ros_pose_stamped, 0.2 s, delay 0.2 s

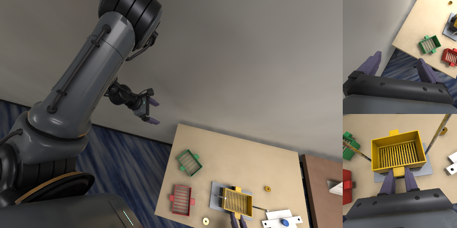R 319 -273 89, 57 34 -75, 51 -86 0, 27. L 368 323 265, 44 -38 -81, -65 -76 0, 94. Base. Head 46 63. Camera 204 45 870, 32 33 -89, 72 -70 0
right_pose: {position: {x: 0.3192, y: -0.2728, z: 0.0890}, orientation: {x: -0.901, y: -0.249, z: -0.343, w: 0.094}}
right_gripper: {position: 0.0271}
left_pose: {position: {x: 0.3682, y: 0.3233, z: 0.2651}, orientation: {x: 0.893, y: -0.329, z: 0.287, w: 0.108}}
left_gripper: {position: 0.0940}
base: {forward: 0.0000, left: 0.0000, turn_left: 0.000}
head: {pan: 0.797, tilt: 1.099}

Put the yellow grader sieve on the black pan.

right_pose: {position: {x: 0.3197, y: -0.2729, z: 0.0807}, orientation: {x: -0.900, y: -0.248, z: -0.346, w: 0.096}}
right_gripper: {position: 0.0000}
left_pose: {position: {x: 0.3683, y: 0.3234, z: 0.2651}, orientation: {x: 0.893, y: -0.329, z: 0.287, w: 0.108}}
